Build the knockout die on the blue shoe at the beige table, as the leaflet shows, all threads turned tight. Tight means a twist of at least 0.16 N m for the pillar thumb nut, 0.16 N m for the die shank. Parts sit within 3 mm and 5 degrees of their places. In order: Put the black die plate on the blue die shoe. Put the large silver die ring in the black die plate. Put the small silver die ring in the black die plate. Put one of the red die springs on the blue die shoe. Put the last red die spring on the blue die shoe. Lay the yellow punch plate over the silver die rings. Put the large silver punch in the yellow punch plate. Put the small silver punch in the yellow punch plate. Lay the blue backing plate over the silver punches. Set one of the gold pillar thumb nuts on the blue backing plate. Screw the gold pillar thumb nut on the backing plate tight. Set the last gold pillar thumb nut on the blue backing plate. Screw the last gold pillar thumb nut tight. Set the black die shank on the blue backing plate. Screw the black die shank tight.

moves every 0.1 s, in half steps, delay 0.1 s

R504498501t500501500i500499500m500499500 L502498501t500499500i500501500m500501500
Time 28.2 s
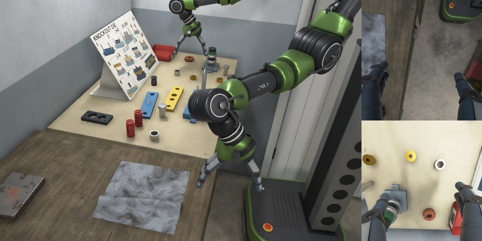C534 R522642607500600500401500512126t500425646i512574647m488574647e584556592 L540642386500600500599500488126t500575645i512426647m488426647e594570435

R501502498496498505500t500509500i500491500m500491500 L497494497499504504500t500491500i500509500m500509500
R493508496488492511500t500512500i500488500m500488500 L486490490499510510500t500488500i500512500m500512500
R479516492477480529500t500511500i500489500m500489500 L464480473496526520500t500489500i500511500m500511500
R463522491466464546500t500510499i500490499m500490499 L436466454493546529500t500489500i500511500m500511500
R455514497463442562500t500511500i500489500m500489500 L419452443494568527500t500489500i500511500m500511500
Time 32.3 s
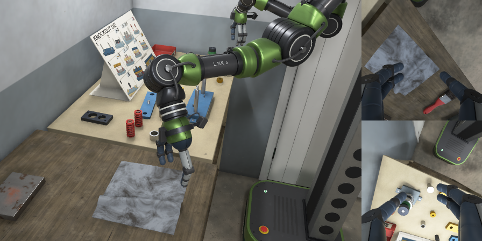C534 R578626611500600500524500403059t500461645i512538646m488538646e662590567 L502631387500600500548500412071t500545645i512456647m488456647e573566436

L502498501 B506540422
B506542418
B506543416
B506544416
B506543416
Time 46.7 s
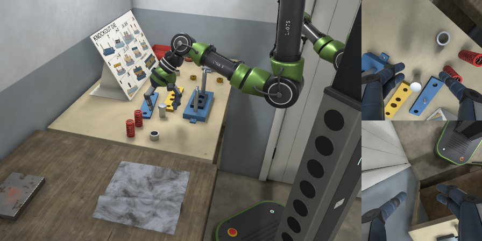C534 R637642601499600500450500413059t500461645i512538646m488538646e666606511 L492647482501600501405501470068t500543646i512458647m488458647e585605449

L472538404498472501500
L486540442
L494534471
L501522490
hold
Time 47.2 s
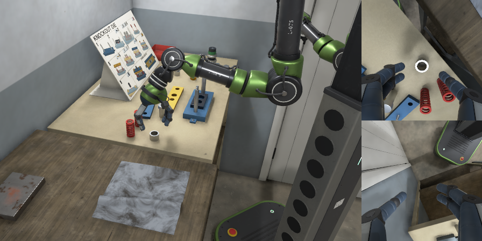C534 R637642601500600500450500413059t500461645i512538646m488538646e666606511 L487653465500600501412501453068t500543646i512458647m488458647e586605453

L502504499
hold
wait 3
L499500498
hold
hold
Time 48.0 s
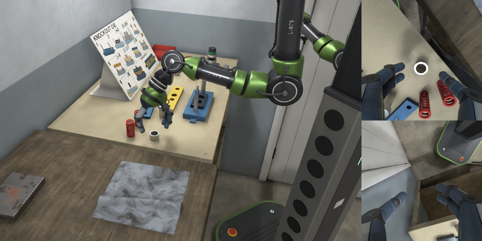C534 R637642601500600500450500413059t500461645i512538646m488538646e666606511 L486655464500600500412500453068t500543646i512458647m488458647e586605453

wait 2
L502506501t500493500i500507500m500507500
L502514501t500498500i500502500m500502500
L501528502t500489499i500508499m500508499
L501536502t500495500i500505500m500505500
L501536502t500495500i500505500m500505500
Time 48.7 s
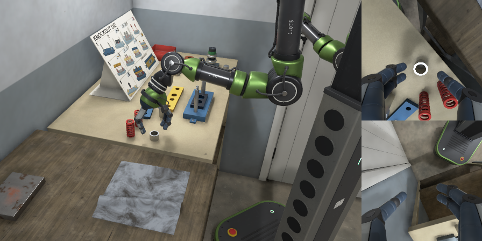C534 R637642601500600500450500413059t500461645i512538646m488538646e666606511 L486657464500600500412500453060t500539646i512462647m488462647e586605453

L500530500t500499500i500501500m500501500
Lt500489498i500508499m500508499
L501510498t500498500i500503500m500503500
Lt500493499i500506499m500506499
Lt500504501i500499500m500499500
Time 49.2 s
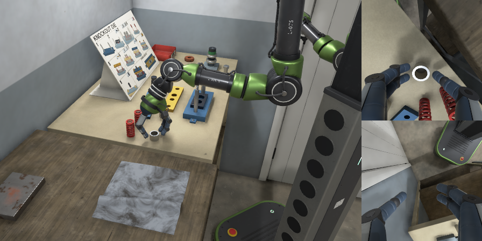C534 R637642601500600500450500413059t500461645i512538646m488538646e666606511 L486662465500600500412500453041t500529644i512470646m488470646e585605453

hold
Lt500504501
Lt500496500i500504500m500504500
Lt500488500i500511500m500511500
L502498499t500488500
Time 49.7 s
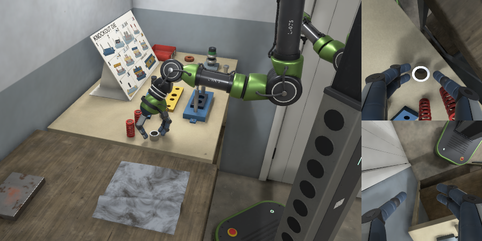C534 R637642601500600500450500413059t500461645i512538646m488538646e666606511 L486662465500600500412500453041t500530645i512472646m488471646e585605453

Lt500496500i500503500m500504500
Lt500497499i500502500m500501500
Lt500493497i500505498m500504499
Lt500489496i500509498m500507498
Li500509497
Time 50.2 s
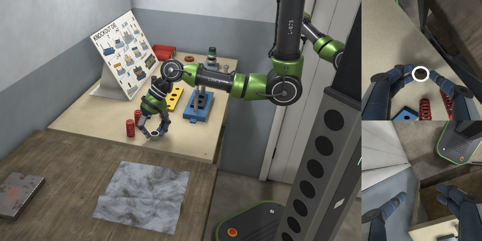C534 R637642601500600500450500413059t500461645i512538646m488538646e666606511 L486662465500600500412500453027t500522645i512477646m488478646e586605452

Lt500490497i500510497m500509497
hold
hold
L501484498m500508498
L502466501
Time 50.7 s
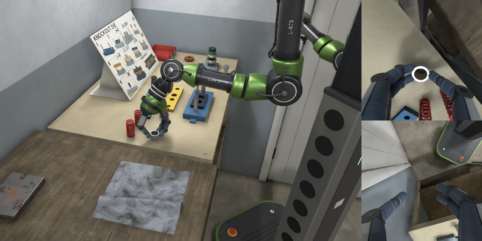C534 R637642601500600500450500413059t500461645i512538646m488538646e666606511 L486662465500600500412500453026t500521645i512478646m488479646e586605452

L504434509500502500500
L507412525500508500500
L512406560500516500500
L520416595500524500500
L528442625500532500500
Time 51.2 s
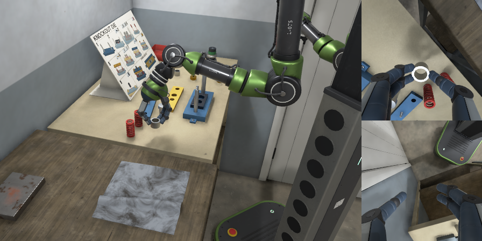C534 R637642601500600500450500413059t500461645i512538646m488538646e666606511 L487649470500600500410500457026t500521645i512478646m488479646e585605452

L534466641501536498500
L547486645502538499500
L560494645502540499500
L576498637502542499500
L594498628501542496500
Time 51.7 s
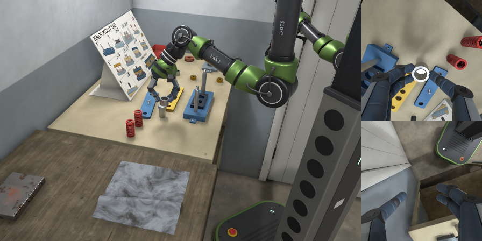C534 R636642601500600500450500413059t500461645i512538646m488538646e666606511 L495643497500600499402500480026t500521645i512478646m488479646e580605449

L610500614501542496500
L622500603501542496500
L630504590502540494500
L629510580502538494500
L611522562500530494500
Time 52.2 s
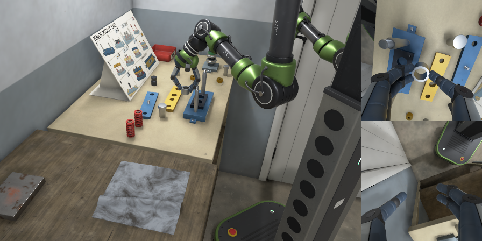C534 R637642601500600500450500413059t500461645i512538646m488538646e666606511 L516643519501600499400501508026t500521645i512478646m488479646e577605446

L585534546501524496500
L553538526
L528536512
L512524503
hold
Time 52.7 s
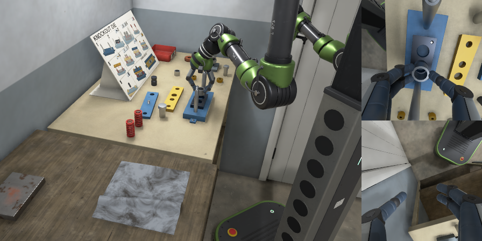C534 R637642601500600500450500413059t500461645i512538646m488538646e666606511 L530649526503600499402503520026t500521645i512478646m488479646e575605443

hold
hold
hold
L501500498498500499500
L501504498492500500500
L500508500487500502500
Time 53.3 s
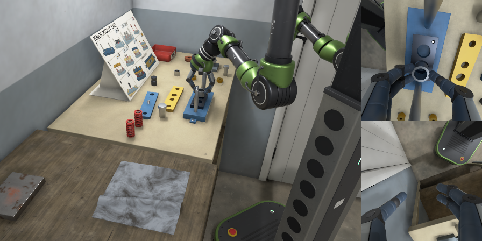C534 R637642601500600500450500413059t500461645i512538646m488538646e666606511 L530651526503600499402503520026t500521645i512478646m488479646e575605443

L502510501487500502500
L502508501
L502508501
L502508501
L501510498504500499500
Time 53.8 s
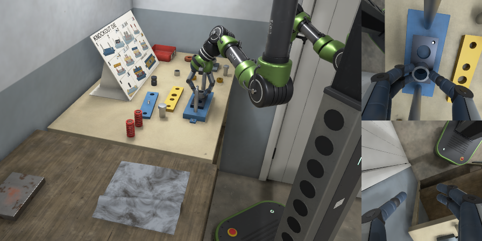C534 R637642601500600500450500413059t500461645i512538646m488538646e666606511 L530653526502600492402504520026t500521645i512478646m488479646e574605446

L501510496509500498500
L500512494511500497500
L500512494511500497500
L499510496
hold
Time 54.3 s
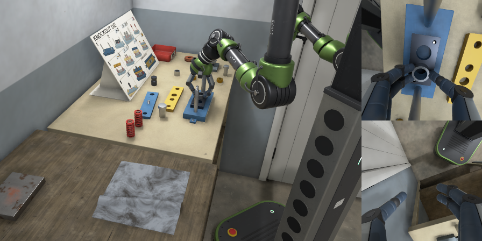C534 R637642601500600500450500413059t500461645i512538646m488538646e666606511 L530655526504600497402504520026t500521645i512478646m488479646e575605444

hold
hold
L501498498
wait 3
L501502498t500493498m500507498
L502504499500498500500t500497499i500504499m500503499
Lt500501500i500499500m500499500
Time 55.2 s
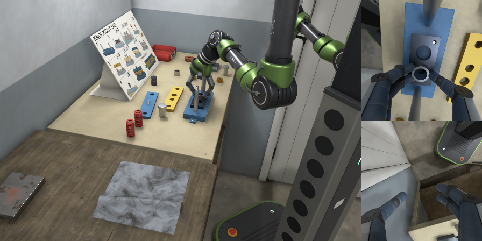C534 R637642601500600500450500413059t500461645i512538646m488538646e666606511 L530655526504600499402504520026t500521645i512478646m488479646e575605443

L502502499t500502500i500498500m500498500
L501488498500500500500t500503500i500497500m500497500
L496470501500502500500t500505500i500496500m500496500
L468454516501506502500t500510501i500492500m500492500
L437446536501508502500i500494500
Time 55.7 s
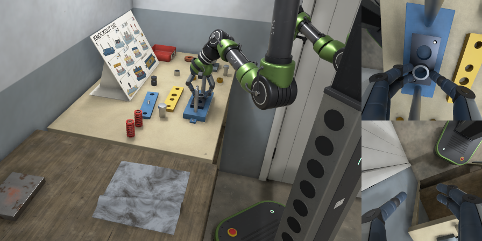C534 R637643601500600500450500413059t500461645i512538646m488538646e666606511 L530654526504600498402504520032t500524644i512474646m488475646e575605443

L407458562503510505500
L393474587503512505500
L402488615503514505500i500499500
L421494635501516504500m500499500
L447496653501516502500
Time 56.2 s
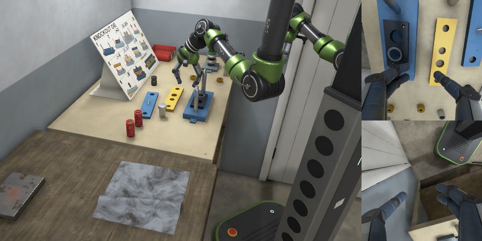C534 R637642601500600500450500413059t500461645i512538646m488538646e666606511 L514647539501600500404502526047t500532645i512469646m488469646e569606458

L466496659501518502500
L481496665501516502500
L489496666501516502500
L495500667502516501500
L496506662502516501500
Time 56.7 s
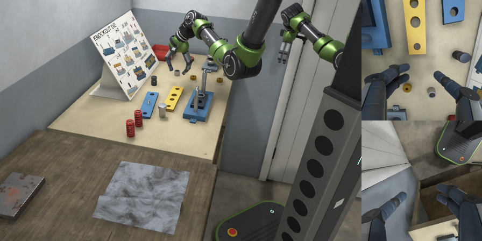C534 R637642601500600500450500413059t500461645i512538646m488538646e666606511 L506647570500600499407500537047t500533645i512468646m488468646e557601485

L499520639502514501500
L499530608504510501500
L502536565
L501534532504504501500
L502524509502502501500
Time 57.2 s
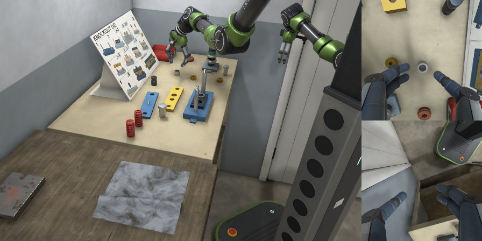C534 R637643601500600500450500413059t500461645i512538646m488538646e666606510 L506651596500600499411500545047t500533645i512468646m488468646e551589507

hold
hold
hold
L501500498
hold
L501500496t500497500i500503500m500503500
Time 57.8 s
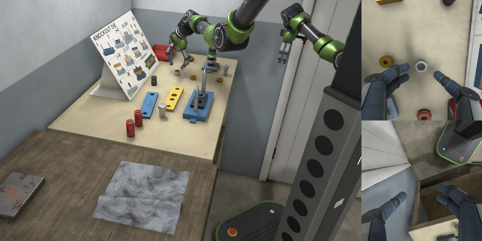C534 R637643601500600500450500413059t500461645i512538646m488538646e666606510 L506654597500600500411500545047t500533645i512468646m488468646e551588508

L501506496i500502500m500502500
L501516496i500503500m500503500
L499528498t500497500i500503500m500502500
L499538498t500492498i500506499m500506499
L499538498t500500501i500501500m500501500
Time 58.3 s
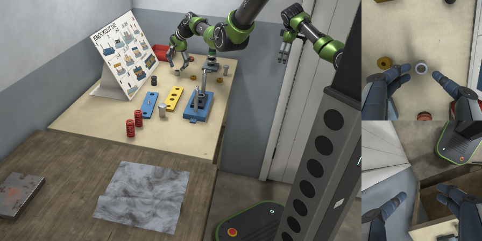C534 R637642601500600500450500413059t500461645i512538646m488538646e666606510 L506657597500600500411500545041t500529645i512471646m488471646e551588508

L501532498t500502500
L501520498t500504501
hold
hold
Li500499500
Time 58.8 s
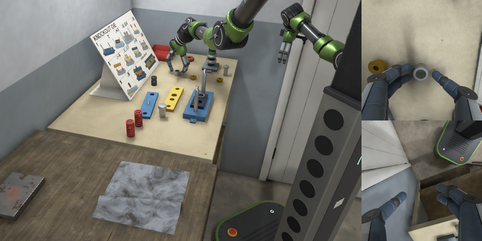C534 R637642601500600500450500413059t500461645i512538646m488538646e666606510 L505663597500600500411500545040t500529645i512472646m488472646e550587510

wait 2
Lt500492500i500508500m500508500
Lt500488500i500512500m500511500
Lt500488500m500511500
Lt500498500i500501500m500501500
Lt500495498i500503499m500503499
L501498496t500491496i500507497m500506498
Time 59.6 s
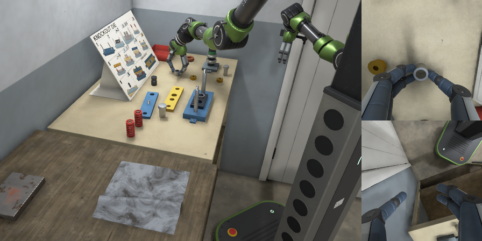C534 R637642601500600500450500413059t500461645i512538646m488538646e666606510 L505663597500600500411500545022t500520646i512480647m488481647e550587510

Lt500489495i500509497m500508497
Lt500489496i500510497m500509497
Lt500490497i500510497
Lt500491497
hold
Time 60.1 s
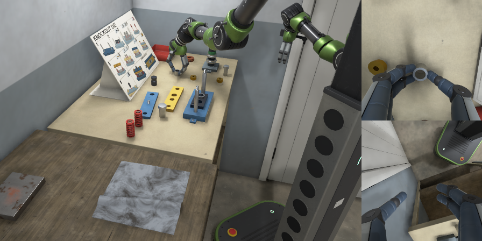C534 R637642601500600500450500413059t500461645i512538646m488538646e666606510 L506663597500600500411500545020t500518644i512480646m488482646e551587510

hold
L501482498
L499462496
L499428483
L495406461
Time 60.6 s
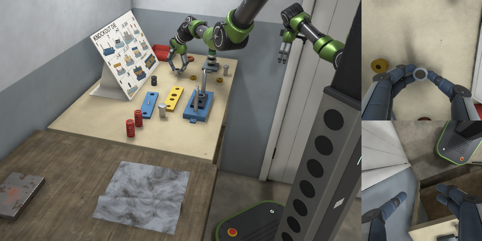C534 R637643601500600500450500413059t500461645i512538646m488538646e666606510 L505660597500600500411500545020t500518644i512480646m488482646e551587509

L492404422501498498500
L486420385499496498500
L485448354
L487472338498496499500
L498488330498496499500
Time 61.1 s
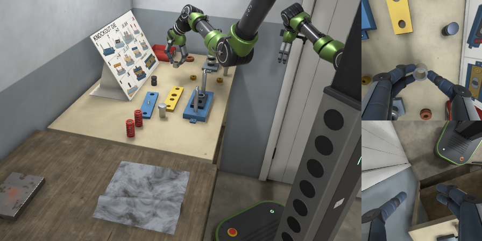C534 R637642601499600500450500413059t500461645i512538646m488538646e666606510 L503644580500600501410500544020t500518644i512480646m488482646e553596495

L512496331498494499500
L530498334
L545500338497494497500
L565500344497494497500
L579500350497494497500
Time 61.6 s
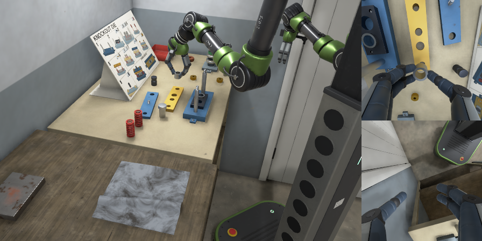C534 R637642601500600500450500413059t500461645i512538646m488538646e666606511 L507644548501600500409501541020t500518644i512480646m488482646e563605469

L592502358497494497500
L596506366
L585518387497496497500
L568530411
L541536445
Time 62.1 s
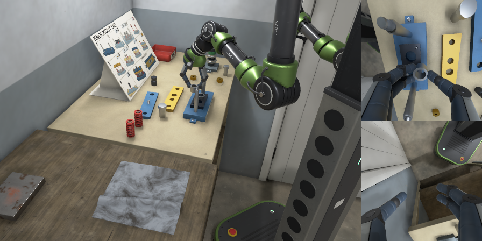C534 R637642601500600500450500413059t500461645i512538646m488538646e666606511 L524645522502600499408503538020t500518644i512480646m488482646e577605443

L523536471
L509524490
L504514495
L501504498
hold
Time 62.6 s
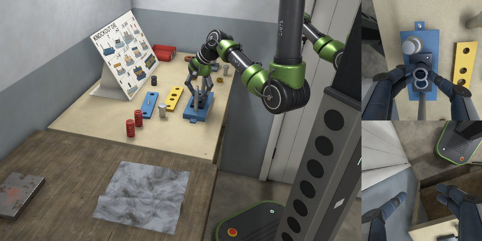C534 R637643601500600500450500413059t500461645i512538646m488538646e666606511 L527651517503600498407503538020t500518644i512480646m488482646e581603435

hold
L502500499498500499500
L502502501491500504500
L504508501484500506500
L502510501484500506500
L502510501i500511497
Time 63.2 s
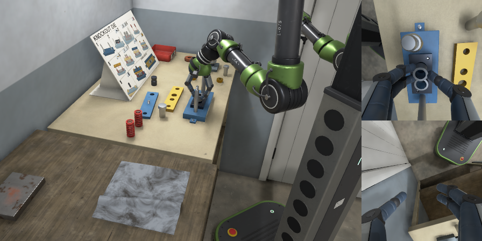C534 R637642601500600500450500413059t500461645i512538646m488538646e666606511 L528652517501600493407504537020t500518644i512480646m488482646e580603436

L502508501
L504508501
L502510499504500499500
L501510498511500497500
L500510494514500496500
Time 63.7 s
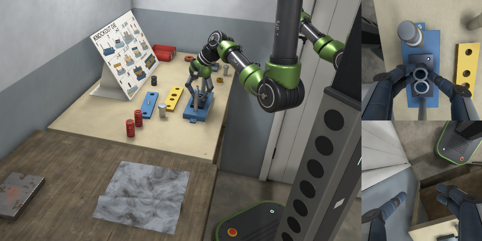C534 R637642601500600500450500413059t500461645i512538646m488538646e666606511 L528654517501600491407504537020t500518644i512480646m488482646e578604437

L500510494514500496500
hold
hold
L501500498
hold
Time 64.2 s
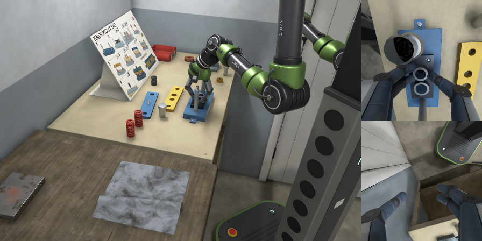C534 R637642601500600500450500413059t500461645i512538646m488538646e666606511 L528655517503600497407504538020t500518644i512481646m488482646e581603435

hold
L501500498500498500500t500496499i500506498m500504499
Lt500501500i500501500m500501500
Lt500502500i500498500m500498500
L501498498t500503500i500497500m500497500
L501484498t500504500i500496500m500496500
L492466498t500509501i500492500m500492500
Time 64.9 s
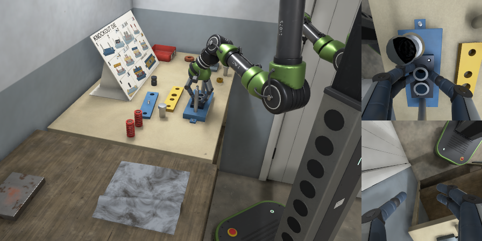C534 R637642601500600500450500413059t500461645i512538646m488538646e666606511 L528655517503600497407504537024t500520644i512478647m488480646e581603435

L461450497502492501500t500511501i500490500m500489500
L422444496501480502500
L381452494501468502500i500496500
L355466491503460503500t500503500
L340478476503454505500
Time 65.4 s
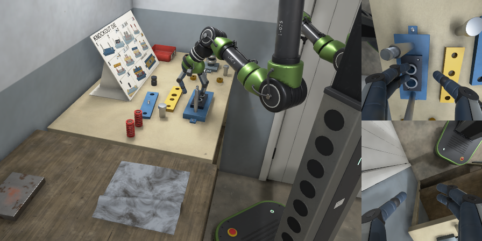C534 R637642601499600500450500413059t500461645i512538646m488538646e666606511 L519647517502600498404503529046t500532646i512468647m488469646e580604441

L338484455501450504500t500501500
L346486428501448504500
L359486404499448504500
L376488382499450504500
L392490370499452502500
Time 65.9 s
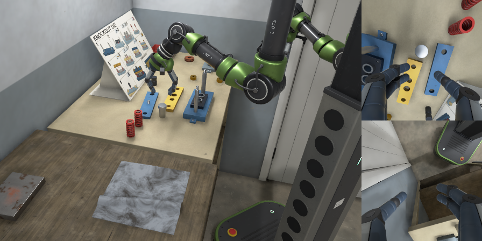C534 R637642601500600500450500413059t500461645i512538646m488538646e666606511 L488644508501600501400501497047t500533646i512468647m488468646e571606456

L413498377499458502500
L432508397499466502500
L458520429498478501500
L478526462
L494522486
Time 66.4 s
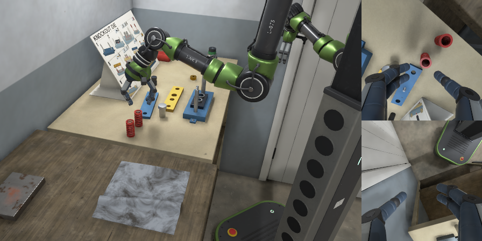C534 R637642601500600500450500413059t500461645i512538646m488538646e666606511 L471644487501600501404501471047t500533646i512468647m488468646e565606458

hold
hold
L502500499
hold
hold
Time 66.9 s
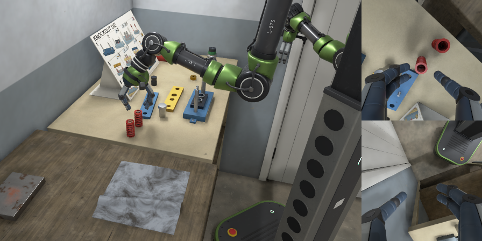C534 R637642601500600500450500413059t500461645i512538646m488538646e666606511 L470647485500600500405500469047t500533646i512468647m488468646e565606458

L501506498t500498500i500502500m500501501
L502516499t500494499i500505499m500504500
L502528499t500498500i500502500m500501500
L502534499t500494499i500505499m500505499
L502536499t500501500i500499500m500501500
L502530499i500499500
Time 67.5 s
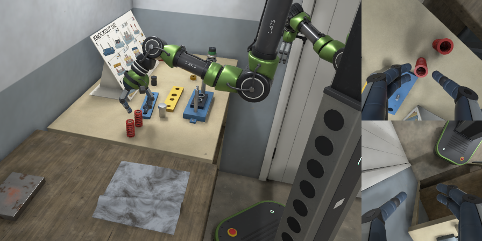C534 R637642601500600500450500413059t500461645i512538646m488538646e666606511 L470651485500600500405500469039t500528645i512472646m488471646e566606458

L502520499
L501510498499500502500
hold
hold
hold
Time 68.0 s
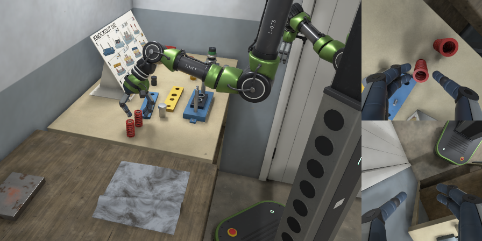C534 R637642601500600500450500413059t500461645i512538646m488538646e666606511 L470655485500600500405500469042t500530645i512471646m488471646e566606458

Lt500497500i500504500m500504500
Lt500489500i500512500m500512500
hold
Lt500489500i500511500m500510500
Lt500498499i500501499m500502499
Lt500495498i500503498m500504498
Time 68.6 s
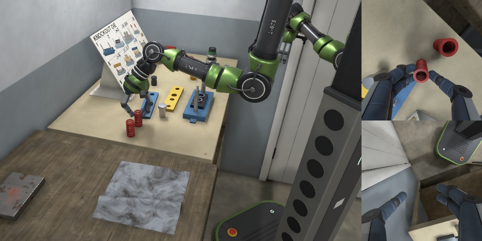C534 R637642601500600500450500413059t500461645i512538646m488538646e666606511 L470655485500600500405500469022t500521646i512481647m488481647e566606458

Lt500491496i500507497m500507497
hold
L502498499t500490497i500508498m500508498
Lm500509497
hold
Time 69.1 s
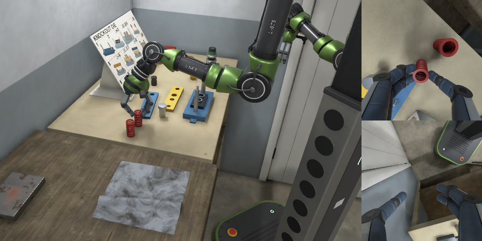C534 R637642601500600500450500413059t500461645i512538646m488538646e666606511 L470655485500600500405500469021t500519644i512481646m488481646e566606458

hold
R502494499 L502494499
R502482499e500482500 L501480498e500482500
R502462499e500464500 L501462498e500464500
R502444499e499448502 L501442498e498448499
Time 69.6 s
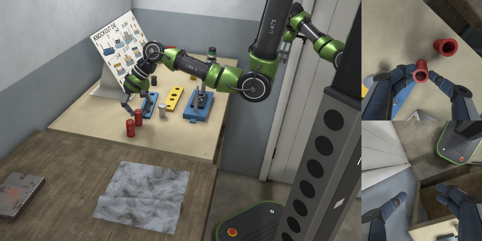C534 R637641601500600500450500413059t500461645i512538646m488538646e666606511 L470653485500600500405500469021t500519644i512481646m488482646e566606458

R501434498e499442502 L502432499e498442501
R501432498e499442504 L502430499e498442499
R501440498e499442502 L502438499e500442500
R502456499e501446498 L502456499e500446500
hold
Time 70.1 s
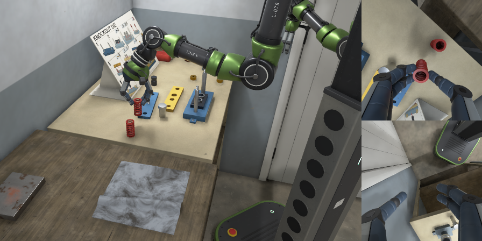C534 R637629601500600500450500413059t500461645i512538646m488538646e666595511 L470641485500600500405500469021t500519644i512481646m488482646e566595458

R502490499
hold
hold
L508486507502502501500
L522474517500504500500
L547460539500512500500
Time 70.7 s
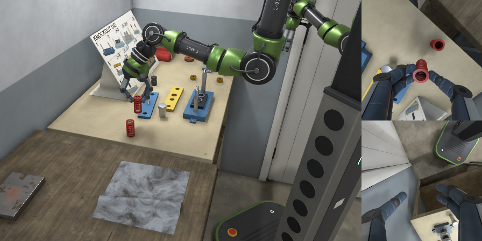C534 R637627601500600500450500413059t500461645i512538646m488538646e666591511 L470639485500600500405500469021t500519644i512481646m488482646e567591458

L574452561500520500500
L597448583500526500500
L614448596501530498500
L622450603501532498500
L625452606501534498500
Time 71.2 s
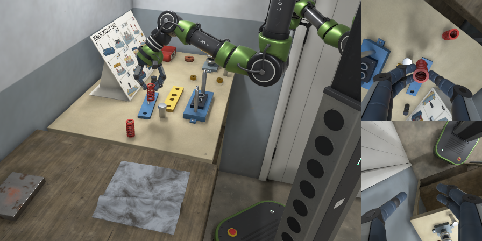C534 R637627601500600500450500413059t500461645i512538646m488538646e666591511 L483631497499600500402499481021t500519644i512481646m488482646e573591455

L625454606501534498500
L625454606501536496500
L625454608501534496500
L627454608501534496500
L627456608501534496500
